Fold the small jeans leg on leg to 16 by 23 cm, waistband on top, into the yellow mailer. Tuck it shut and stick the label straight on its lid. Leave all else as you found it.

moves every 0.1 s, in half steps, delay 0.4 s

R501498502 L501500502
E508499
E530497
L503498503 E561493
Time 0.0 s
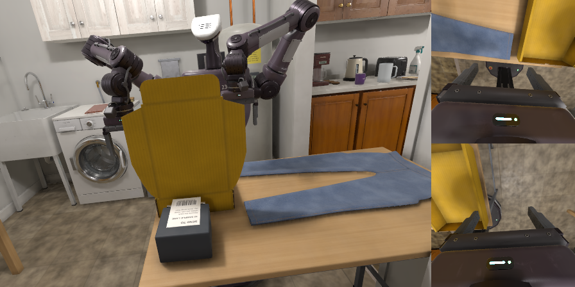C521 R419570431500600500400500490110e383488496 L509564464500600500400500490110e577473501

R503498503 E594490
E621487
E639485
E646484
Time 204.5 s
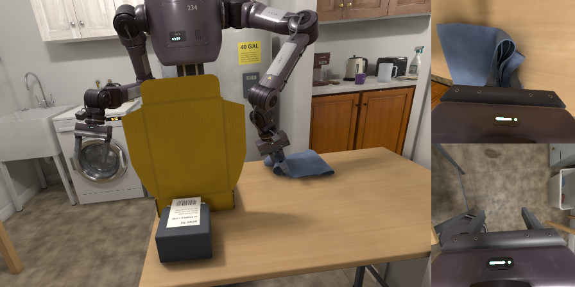C521 R376579445480593469402478499081e407531550 L547605456533594504406533498021e570486478

L512454501496506509500
L516448500496506509500
L520446501496506507500
L520448503496506507500e533462541
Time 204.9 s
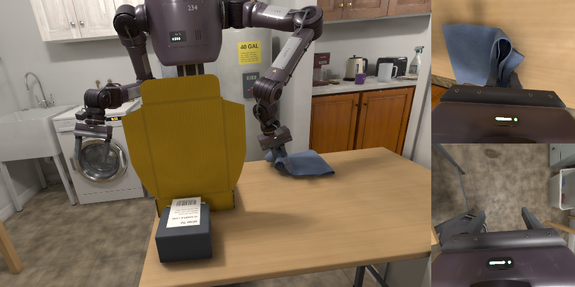C521 R376579445480593469402478499081e407531550 L548600456528596502404528498021e575482481

L518448502496508507500
L516450500496512507500
L516452500495516505500
L516452500493518504500
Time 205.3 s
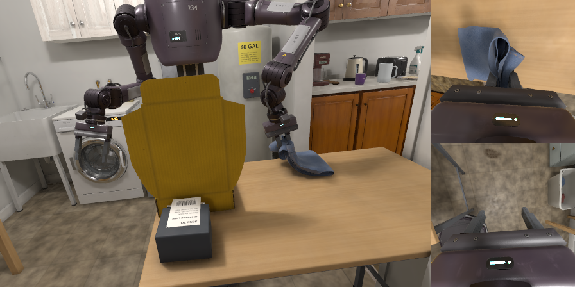C521 R376579445480593469402478499081e407531550 L552589456522598498402522502020e584475490

L515454500493520504500
L515454498495520505500
L515454498495520505500
L513456499495520505500
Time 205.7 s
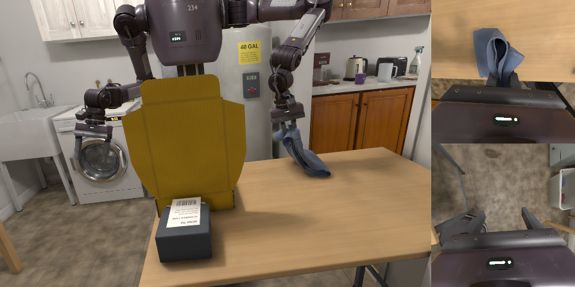C521 R376579445480593469402478499081e407531550 L556579455517598493402517509020e590468501

L511456499493520502500
L513456499493520502500
L510460500495518503500
L506474501497512503500
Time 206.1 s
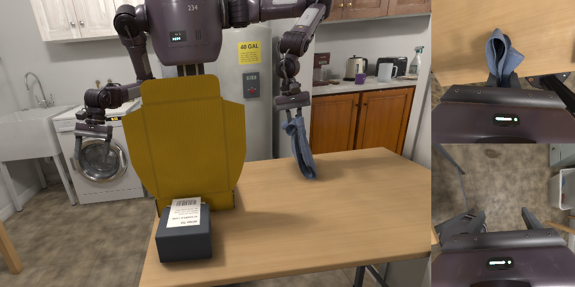C521 R376579445479593469402478499081e407531550 L560569455512598486404514523020e594465514

L500490500
hold
hold
hold
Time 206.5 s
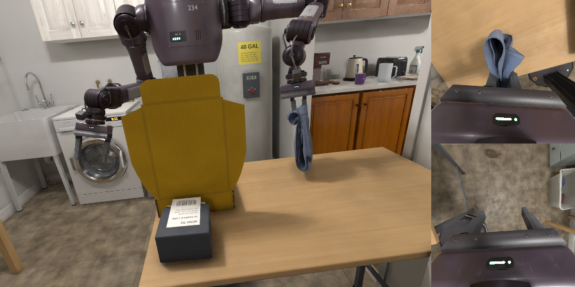C521 R376579445479593469402478499081e407531550 L563560454507598481407513535020e596464525

L497496503499502498500
hold
L497498503500502500500
L498498501
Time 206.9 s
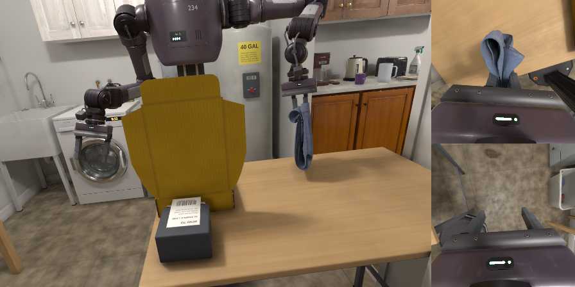C521 R376579444479593469402478499081e407531550 L564559454505598480408512537020e596464526

hold
hold
hold
hold
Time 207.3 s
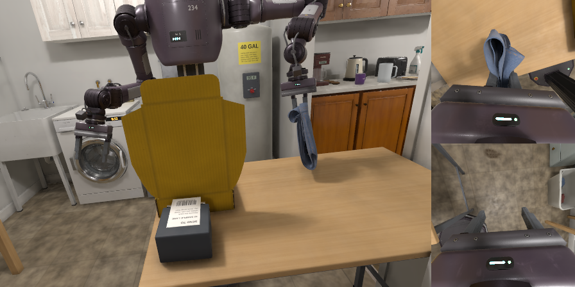C521 R376579445479593469402478499081e407531550 L563559454506598480408513537020e596464527

hold
hold
hold
hold
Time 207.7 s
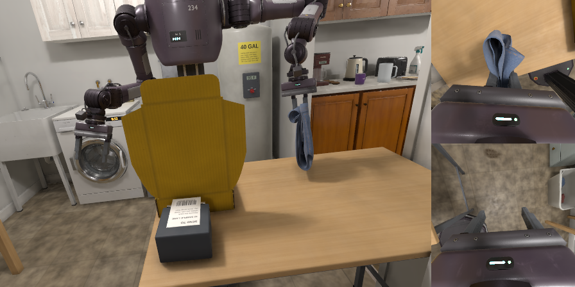C521 R376579445479593469402478499081e407531550 L563559454506598480408513537020e596464527

hold
hold
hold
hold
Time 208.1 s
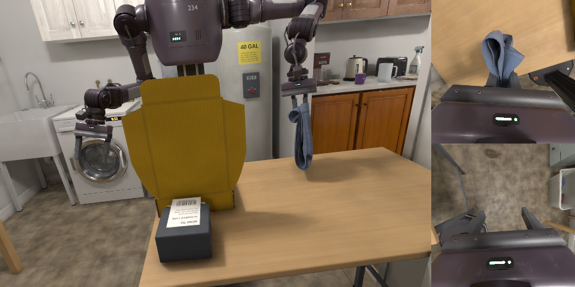C521 R376579445479593469402478499081e407531550 L563559454506598480408513537020e596464527

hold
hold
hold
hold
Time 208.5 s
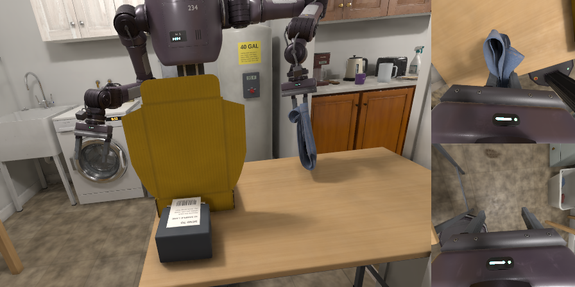C521 R376579445479593469402478499081e407531550 L563559454506598480408513537020e596464527

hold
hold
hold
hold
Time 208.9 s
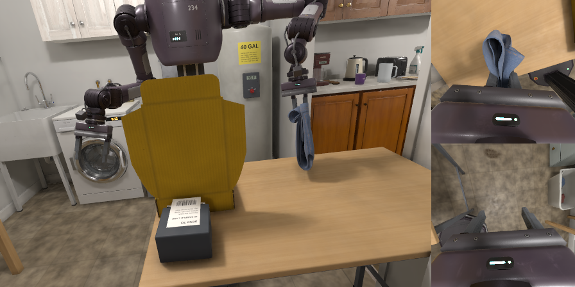C521 R376579445479593469402478499081e407531550 L563559454506598480408513537020e596464527

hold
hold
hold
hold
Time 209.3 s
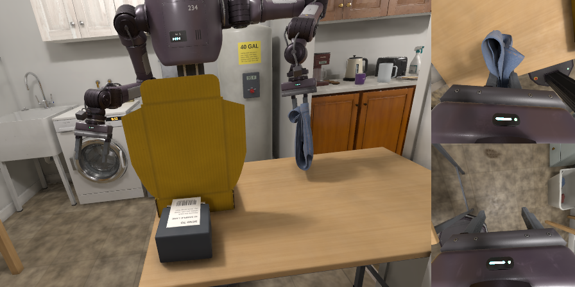C521 R376579445479593469402478499081e407531550 L563559454506598480408513537020e596464527

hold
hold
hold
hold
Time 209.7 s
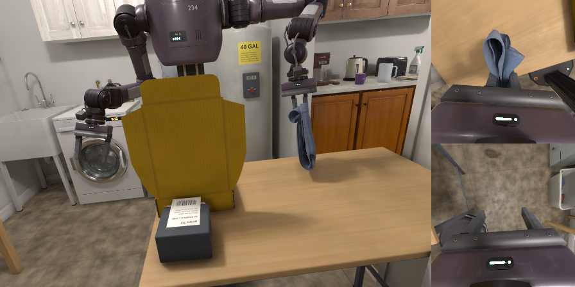C521 R376579445479593469402478499081e407531550 L563559454506598480408513537020e596464527

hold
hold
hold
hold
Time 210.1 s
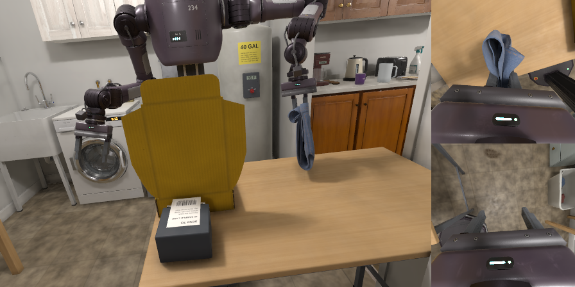C521 R376579445479593469402478499081e407531550 L563559454506598480408513537020e596464527

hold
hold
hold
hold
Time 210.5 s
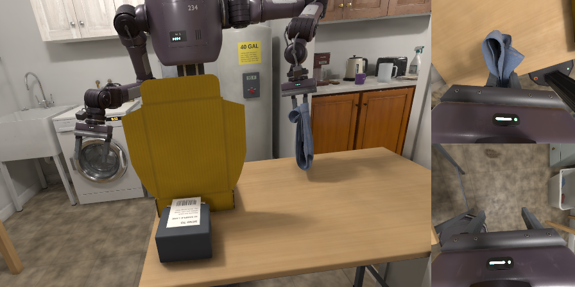C521 R376579445479593469402478499081e407531550 L563559454506598480408513537020e596464527

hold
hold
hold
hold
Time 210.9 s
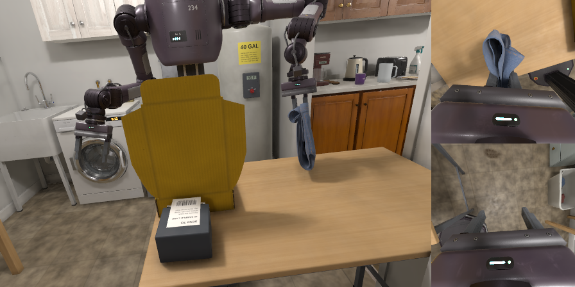C521 R376579445479593469402478499081e407531550 L563559454506598480408513537020e596464527

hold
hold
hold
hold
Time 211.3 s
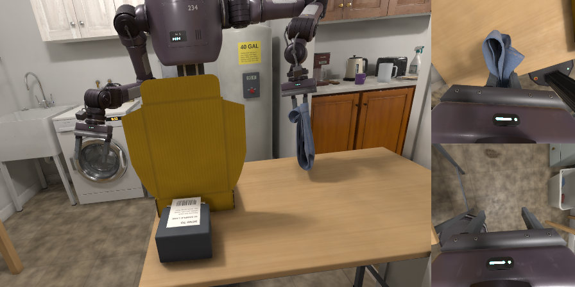C521 R376579445479593469402478499081e407531550 L563559454506598480408513537020e596464527

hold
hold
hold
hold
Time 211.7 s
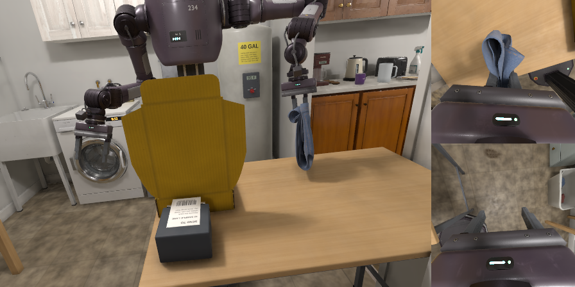C521 R376579445479593469402478499081e407531550 L563559454506598480408513537020e596464527

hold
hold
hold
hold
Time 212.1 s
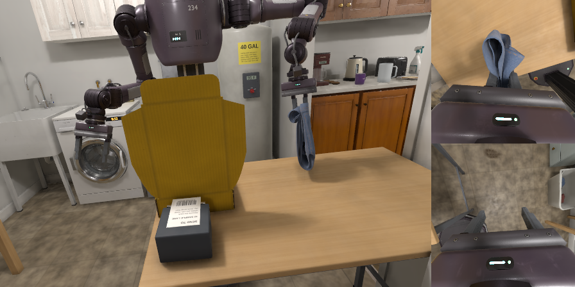C521 R376579445479593469402478499081e407531550 L563559454506598480408513537020e596464527

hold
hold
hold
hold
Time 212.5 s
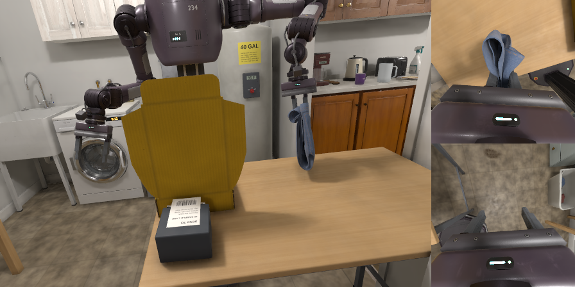C521 R376579445479593469402478499081e407531550 L563559454506598480408513537020e596464527

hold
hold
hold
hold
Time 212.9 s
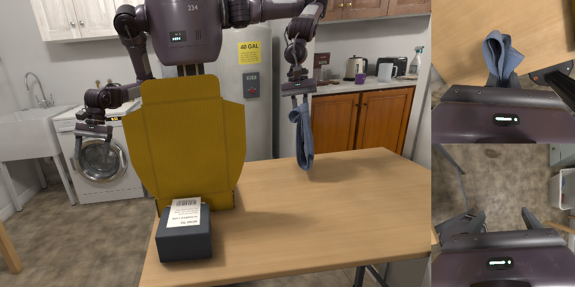C521 R376579445479593469402478499081e407531550 L563559454506598480408513537020e596464527

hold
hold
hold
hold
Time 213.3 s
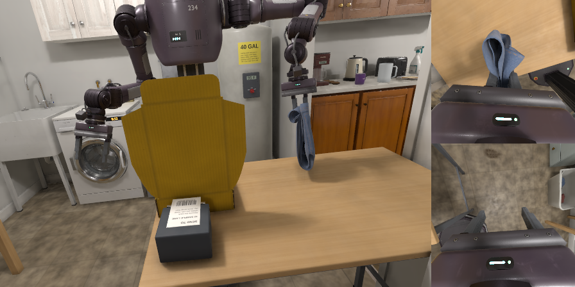C521 R376579445479593469402478499081e407531550 L563559454506598480408513537020e596464527

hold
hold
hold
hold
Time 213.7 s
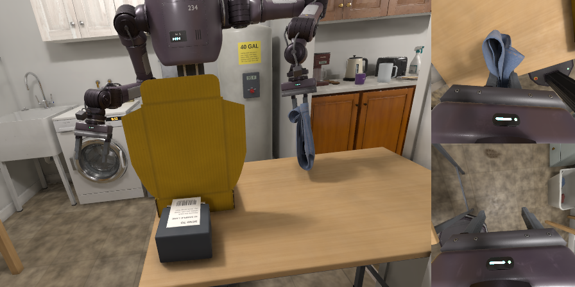C521 R376579445479593469402478499081e407531550 L563559454506598480408513537020e596464527

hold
L490482500497512497500
L481468495494524492500
L475462492492528492500
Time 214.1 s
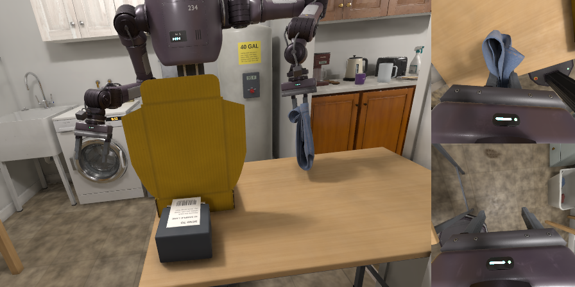C521 R376579445479593469402478499081e407531550 L563559454506598480408513537020e596464527

L471464493492526492500
L467468492492526492500
L466470489492528492500
L464470489492528492500
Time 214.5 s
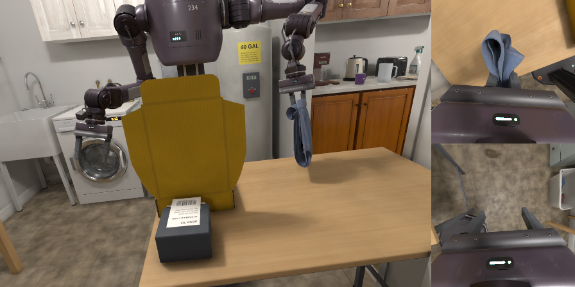C521 R376579445479593469402478499081e407531550 L561555453506597476413517546020e596464527

L462472488492526492500
L459476490492526492500
L455478489491526494500
L456480487491526494500
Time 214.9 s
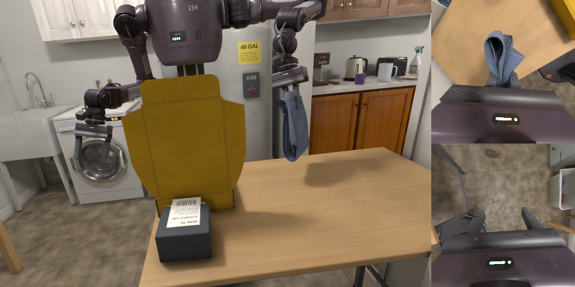C521 R376579445479593469402478499081e407531550 L554549451506595469424525561020e596464527

L453484488492526492500e495486464
L450488487492524490500
L446488485492522490500
L440490485494520490500
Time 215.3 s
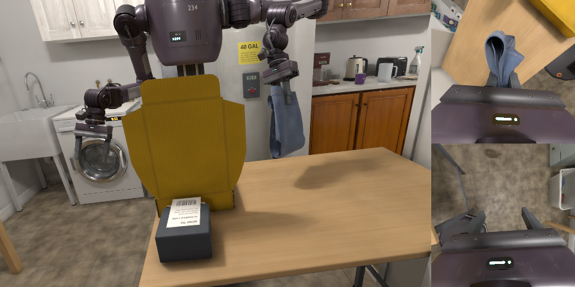C521 R376579445479593469402478499081e407531550 L546544448505592462438532572020e596463523

L436490484495518488500
L430492483495518488500
L426492482494518490500
L426490482494520490500e442480403
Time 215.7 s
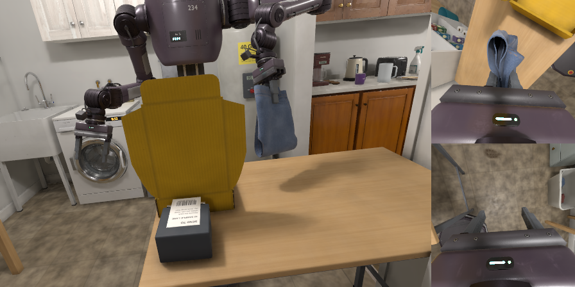C521 R376579445479593469402478499081e407531550 L535542444504590457453540579020e594460512

L426492482495520488500
L426492482493520488500e425482413
L426494484492518490500e420470424
L430494483494518490500e421470437
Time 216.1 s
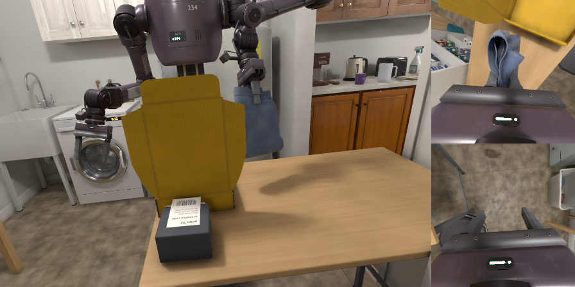C521 R376580444479593469402478499081e407531550 L520541440505588453467546583020e586457492

L434494484495518488500e422470448
L440496485496514491500e418472455
L444498486497508495500e428480466
L446500486497506497500e433490471
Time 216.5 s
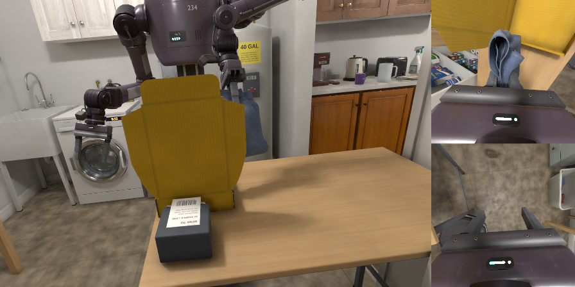C521 R376580445479593469402478499081e407531550 L503540435505586448482552584020e570452473

L446502486497506497500e430482476
L448502487497506497500e431484481
L448504487495506497500e440498483
L450504485495506497500e446510485
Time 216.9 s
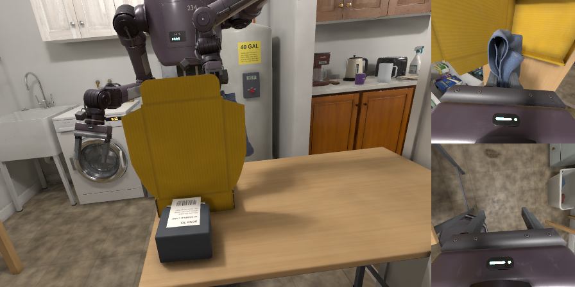C521 R376580445480593469402478499081e407531550 L490540431505584446491554584020e552447463

L452506486e450512487
L454506486497504497500e451512490
L457508489497506497500e454512493
L474504496
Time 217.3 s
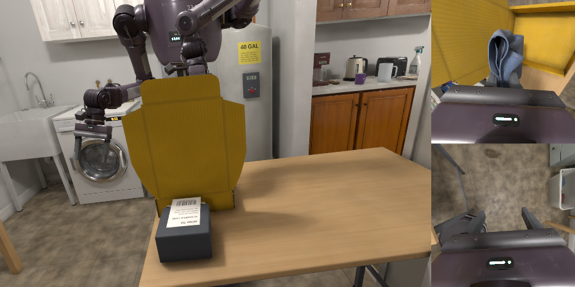C521 R375580445480593469402478499081e407531550 L478542428505583444495556583020e538444459

hold
hold
L505496503499502498500
hold
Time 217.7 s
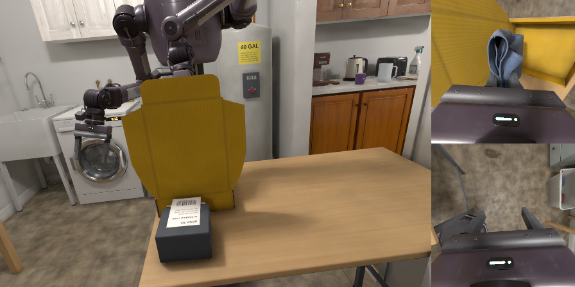C521 R375580444480593469402478499081e407531550 L468544424505582443498557582020e527447456

hold
hold
hold
hold
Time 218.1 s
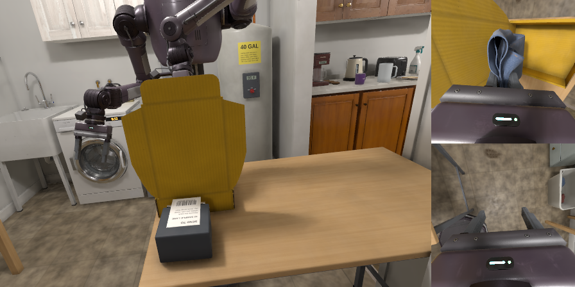C521 R376580445480593469402478499081e407531550 L468544424505582443498558582020e526447456

hold
hold
hold
hold
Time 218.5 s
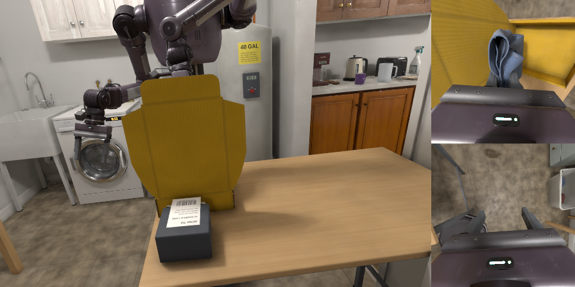C521 R375580444480593469402478499081e407531550 L468544424505582443498558582020e526447456

hold
hold
hold
hold
hold
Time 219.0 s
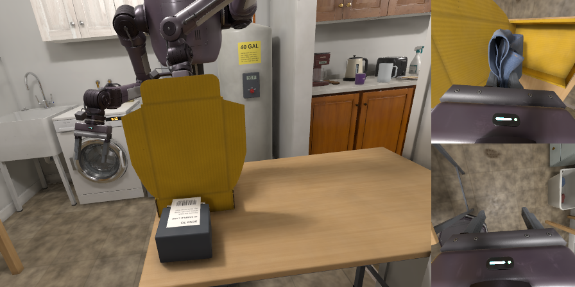C521 R375580445480593469402478499081e407531550 L468544424505582443498558582020e526447456

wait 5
L500510490499502498500
L500522475499504496500
L499528473499506496500
L498528475499506496500
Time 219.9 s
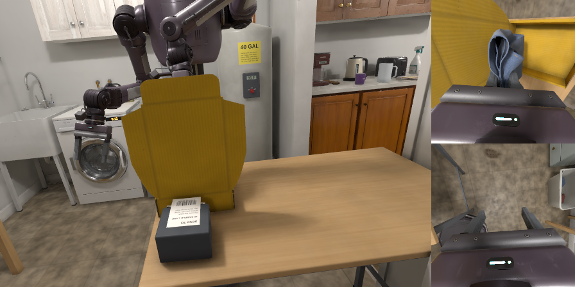C521 R375580445480593469402478499081e407531550 L468544424505582443498558582020e526447456

L501526480499506496500
L502526482499506496500
L502530484
L501532486
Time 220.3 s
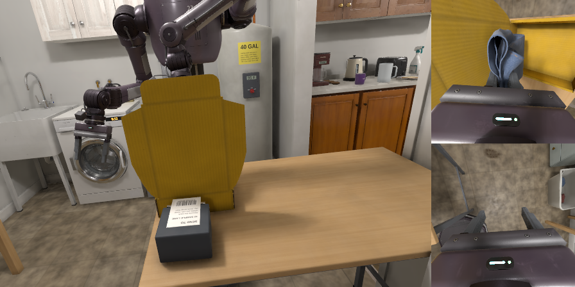C521 R375580444480593469402478499081e407531550 L468549419506582443501557582020e525450455

L503532486
L505532487e492516498
L505532489e494516500
L502532490e492520500
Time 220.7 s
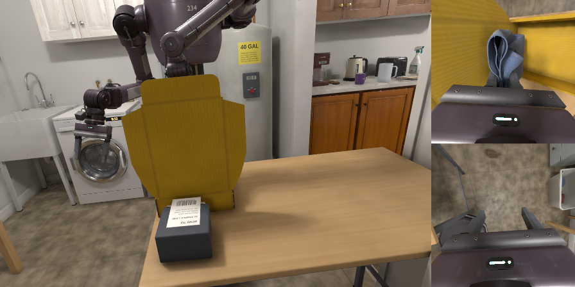C521 R375580445480593469402478499081e407531550 L467556414506582443504557582020e523455455

L503532495e492522498
L502530499e494522499
L504528501500502500500e494516500
L503528505502500500500
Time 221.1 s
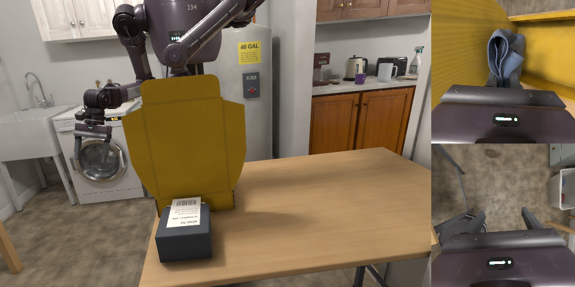C521 R375580445480593469402478499081e407530550 L468564411506582443504557582020e522459454

L500524506
L502524509502500500500e506528501
L502514507e511518499
L503502503
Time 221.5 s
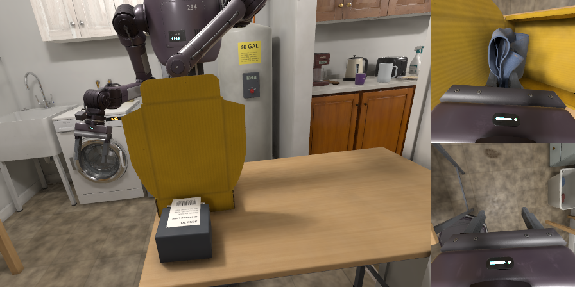C521 R375580445480593469402478499081e407530550 L468571410506582443504557582020e521464454

hold
hold
L501498502
hold
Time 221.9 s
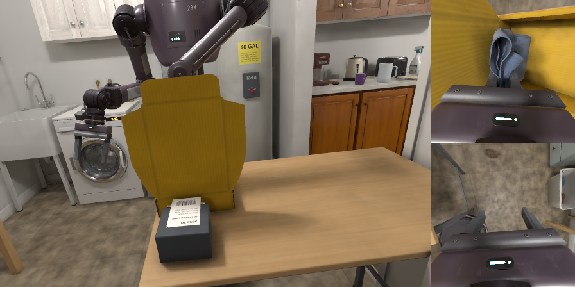C521 R375580445480593469402478499081e407531550 L468576411506583444503556583020e521468454

L503498503
hold
hold
hold
hold
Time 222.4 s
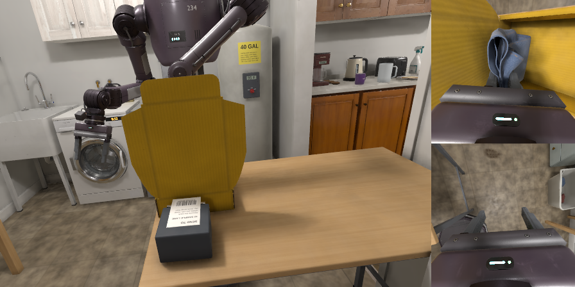C521 R375580445480593469402478499081e407531550 L468576411506583444503556583020e521468454

L501510511500500500500
L501522521502500500500
L500526525
L500524525502502500500e505526503
L500524525504500501500e516532504
